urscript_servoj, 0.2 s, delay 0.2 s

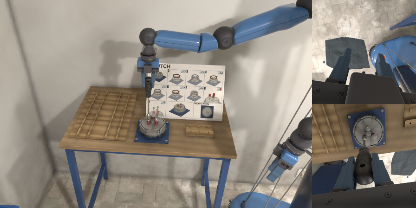R joints -1 62 36 0 -98 -84, 738 -201 291, 0 0 -100, -100 9 0, 31. L joints 0 -37 138 0 -80 -29, 286 215 144, 34 0 -94, -45 -88 -16, 50. Torso joints 830. Base. Camera 748 906 920, -3 -83 -56, -100 4 1
servoj([-0.0222, 1.0783, 0.6364, 0.0008, -1.7106, -1.4589]) # right
rq_move(171) # right
servoj([-0.0042, -0.6478, 2.4009, -0.0014, -1.4047, -0.5010]) # left
rq_move(120) # left
set_torso([0.830])
set_base([0.000, 0.000, 0.0000])

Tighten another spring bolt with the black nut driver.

servoj([-0.0280, 1.0668, 0.6587, -0.0035, -1.7294, -0.5525]) # right
rq_move(196) # right
set_base([0.000, 0.000, -0.0002])
